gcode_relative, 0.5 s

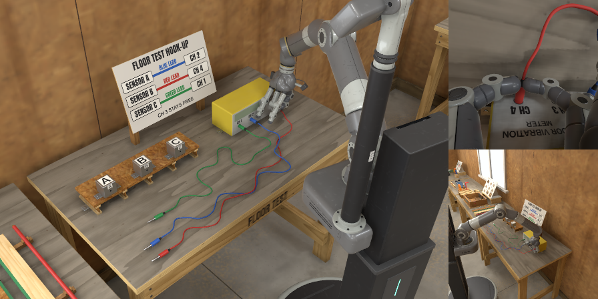R 697 -97 36, -7 16 -99, -40 90 17, 2, tips 0 -16 159, 30 109 169, 0 10 160, -30 107 170. Base. Camera -784 909 1278, 69 -35 -63, -45 -89 0

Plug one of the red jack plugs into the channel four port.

G91 G1 X-0.7 Y-0.1 Z0.3 A0.0 B0.0 C0.0 S18.1
M100 (thumb) 0.0 -15.6 2.9
M100 (index) 0.0 5.9 -4.4
M100 (middle) 0.0 19.1 3.9
M100 (ring) 0.0 6.3 -4.0
